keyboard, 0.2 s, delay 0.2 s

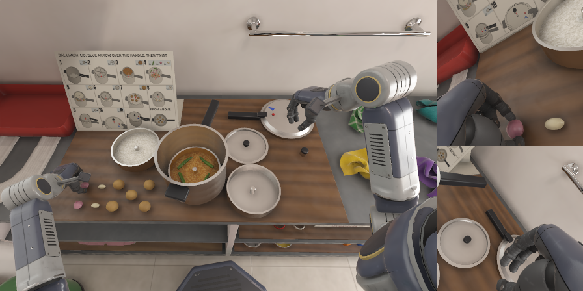R 218 439 389, 0 100 0, -40 0 92, 15, tips 15 31 125, 24 62 125, 6 62 126, -10 41 66, -21 39 60. L -455 661 307, -1 100 2, 33 2 -94, 12, tips 15 -27 124, 16 -64 126, 6 -43 71, -10 -40 63, -21 -39 57. Base. Head -8 54. Camera 693, 0 82 58, 100 0 0

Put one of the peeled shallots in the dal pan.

R> x1 L> r27 x12 middle 0 0 -2 ring 0 0 -1 little 0 0 -1
